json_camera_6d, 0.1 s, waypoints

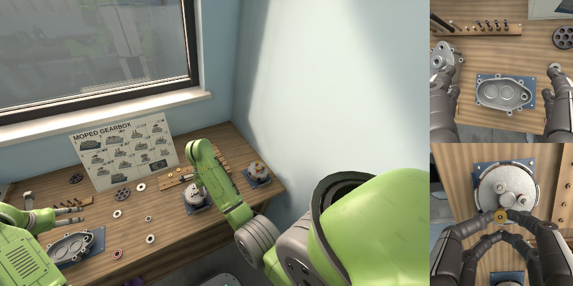R -52 204 736, 0 70 72, -36 -67 65, 12, tips 17 -15 146, 18 13 146, -18 5 145, -18 -5 145. L -554 276 567, -29 41 86, 89 -20 40, 126, tips 18 74 147, 18 -74 147, -18 -74 147, -18 74 147. Base. Camera 765, 0 -70 -72
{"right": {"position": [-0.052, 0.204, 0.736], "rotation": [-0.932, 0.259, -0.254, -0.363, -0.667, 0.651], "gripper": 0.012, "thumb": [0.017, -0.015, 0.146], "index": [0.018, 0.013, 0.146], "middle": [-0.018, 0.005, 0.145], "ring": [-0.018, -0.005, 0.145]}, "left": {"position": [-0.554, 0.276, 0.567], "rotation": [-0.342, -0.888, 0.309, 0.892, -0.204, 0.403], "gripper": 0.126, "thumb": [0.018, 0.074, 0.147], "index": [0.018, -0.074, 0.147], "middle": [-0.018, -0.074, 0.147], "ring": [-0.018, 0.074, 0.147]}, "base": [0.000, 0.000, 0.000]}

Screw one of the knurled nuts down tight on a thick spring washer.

{"right": {"position": [-0.052, 0.205, 0.734], "rotation": [-0.969, 0.179, -0.173, -0.249, -0.692, 0.678], "gripper": 0.000, "thumb": [0.018, 0.009, 0.134], "index": [0.019, -0.020, 0.127], "middle": [-0.018, -0.025, 0.125], "ring": [-0.018, 0.025, 0.125]}, "left": {"position": [-0.555, 0.276, 0.567], "rotation": [-0.342, -0.887, 0.309, 0.892, -0.204, 0.403], "gripper": 0.126, "thumb": [0.018, 0.074, 0.147], "index": [0.018, -0.074, 0.147], "middle": [-0.018, -0.074, 0.147], "ring": [-0.018, 0.074, 0.147]}, "base": [0.000, 0.000, -0.001]}
